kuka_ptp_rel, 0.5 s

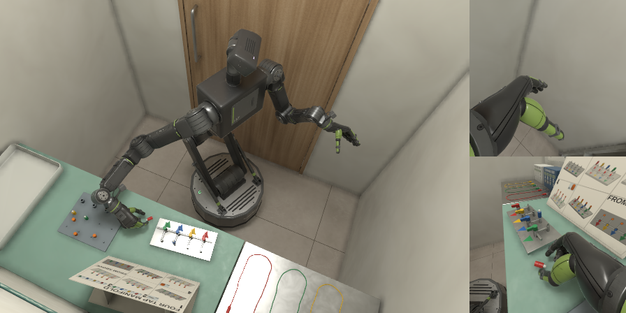R joints -44 38 77 71 101 -92 -36, 111 -620 37, 17 56 -81, 96 -29 0, 18, tips 15 24 124, 15 70 125, 6 43 74, -10 40 66, -22 39 60. L joints 15 13 -3 130 -13 -87 98, 521 278 184, 82 -30 -49, -29 -95 9, 96, tips 15 12 123, 21 -106 124, 4 -106 125, -13 -107 122, -28 -104 102. Torso joints 470. Base. Camera 757 -723 1542, -35 36 -86, 68 73 3

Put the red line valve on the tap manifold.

R: PTP_REL {A1 1.11, A2 -1.01, A3 -1.92, A4 0.18, A5 -0.65, A6 0.59, A7 -0.75}
R: GRIP(13.3)
R: SET_thumb({thumb_x -0.1, thumb_y 3.1, thumb_z 0.0})
R: SET_index({index_x 0.1, index_y -1.8, index_z 0.0})
R: SET_middle({middle_x 0.0, middle_y -0.1, middle_z -1.2})
